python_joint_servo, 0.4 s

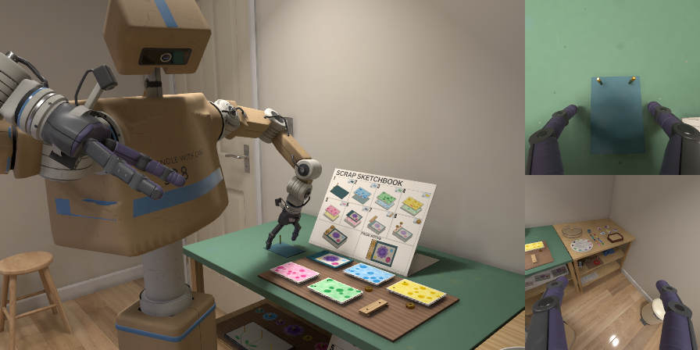R joints 74 125 -38 139 -44 22 -161, 318 -411 481, 80 28 -53, 40 -91 14, 126, tips 0 -74 146, 0 74 147. L joints 32 84 -77 96 -70 -17 -15, 80 598 33, -37 20 -91, 47 88 0, 104, tips 0 60 146, 0 -60 147. Torso joints 583. Base. Camera 638 -857 597, -39 90 -20, 92 39 -3
right.servo_j([1.292, 2.173, -0.671, 2.428, -0.769, 0.383, -2.818])
right.gripper.move(0.126)
right.move_thumb(0.000, -0.074, 0.146)
right.move_index(0.000, 0.074, 0.147)
left.servo_j([0.561, 1.473, -1.344, 1.677, -1.215, -0.300, -0.267])
left.gripper.move(0.104)
left.move_thumb(0.000, 0.060, 0.146)
left.move_index(0.000, -0.060, 0.147)
torso.move(0.583)
base.move(0.000, 0.000, 0.000)

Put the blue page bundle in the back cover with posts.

left.servo_j([0.666, 1.497, -1.239, 1.768, -1.360, -0.252, -0.209])
left.move_index(0.000, -0.060, 0.146)
